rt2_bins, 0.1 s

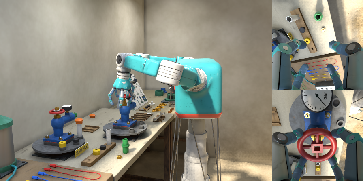R 429 44 249, 0 1 -100, -53 85 0, 72, tips 0 -44 123, 43 0 123, 0 41 123, -42 0 123. L 386 378 275, 14 0 -99, -97 -22 -14, 62, tips 0 38 123, 37 0 123, 0 -38 123, -38 0 123. Base. Camera 101 1750 605, 15 -97 -19, -99 -15 -2

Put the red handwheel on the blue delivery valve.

0 128 128 125 128 128 128 139 128 128 128 128 128 128 128 128 128 128 128 128 128 128 128 128 128 128 130 128 128 128 128 128 128 128 128 128 128 128 128 128 128 128
